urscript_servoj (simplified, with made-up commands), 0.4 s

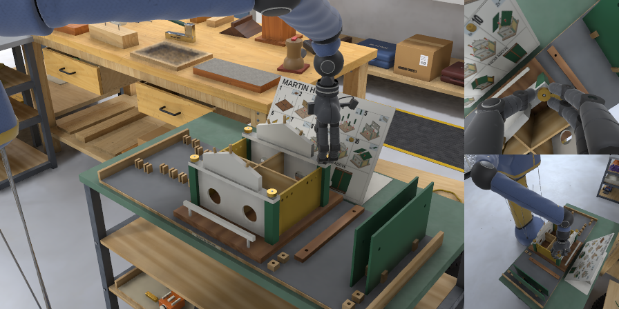R joints 95 42 -123 76 -63 10 -106, 869 -453 196, 0 -1 -100, -62 -78 1, 22, tips 0 -22 176, 15 22 178, -15 22 178. Torso joints 886. Base. Camera -241 -1312 968, 58 65 -49, 73 -68 -3
servoj([1.6550, 0.7380, -2.1400, 1.3260, -1.0922, 0.1678, -1.8569])
rq_move(219)
set_thumb([0.000, -0.022, 0.176])
set_index([0.015, 0.022, 0.178])
set_middle([-0.015, 0.022, 0.178])
set_torso([0.886])
set_base([0.000, 0.000, 0.0000])

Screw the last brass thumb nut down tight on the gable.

servoj([1.6318, 0.7461, -2.0937, 1.3132, -1.1222, 0.1532, -1.6964])
rq_move(230)
set_thumb([0.000, -0.017, 0.175])
set_index([0.015, 0.018, 0.177])
set_middle([-0.015, 0.018, 0.177])
set_base([0.000, 0.000, 0.0003])
